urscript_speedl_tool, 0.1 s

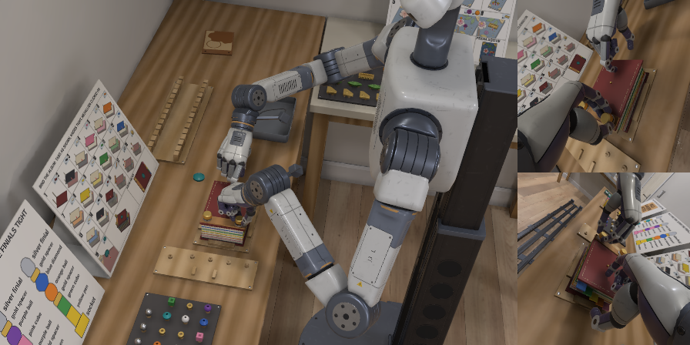R 16 1255 1383, -4 98 -17, -25 -18 -95, 41, tips 15 8 117, 15 86 118, 6 43 74, -10 40 66, -21 39 60. L 25 1235 1231, 0 100 -1, 65 -1 -76, 13, tips 16 -32 124, 24 -60 125, 6 -61 124, -10 -40 63, -21 -39 57. Base. Camera 1325, 4 66 75, 100 -6 0

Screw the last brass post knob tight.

speedl(in_tool([0.000, 0.000, 0.000, 0.00, 0.00, 0.00]), a=5) # right
rq_move(146) # right
set_thumb([0.000, 0.000, 0.000]) # right
set_index([0.000, 0.000, 0.000]) # right
set_middle([0.000, 0.000, 0.000]) # right
set_ring([0.000, 0.000, 0.000]) # right
set_little([0.000, 0.000, 0.000]) # right
speedl(in_tool([0.000, 0.000, 0.000, -0.01, 0.01, 1.96]), a=5) # left
rq_move(255) # left
set_thumb([0.000, 0.000, 0.000]) # left
set_index([0.000, 0.000, 0.000]) # left
set_middle([0.000, 0.000, 0.000]) # left
set_ring([0.000, 0.000, -0.014]) # left
set_little([0.000, 0.000, 0.000]) # left
set_base([0.000, 0.000, 0.00])
